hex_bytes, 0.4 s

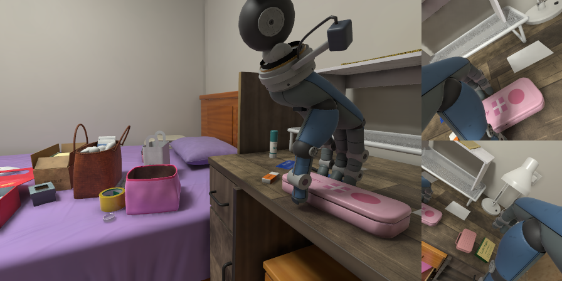R 206 -89 6, 0 100 0, 93 0 36, 154, tips 26 -17 196, 37 167 199, 7 168 200, -22 168 194. L 222 157 374, 0 100 -1, -89 -1 -46, 108, tips 26 -8 198, 36 -142 199, 7 -142 199, -22 -142 193. Camera 941, 0 18 98, 100 1 0

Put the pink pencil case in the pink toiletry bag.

7FC7FD7FE8008008000008008008008008008008008008008008008007FF8038038008008004E97FF7DA8008008307FF7FE824802800821800
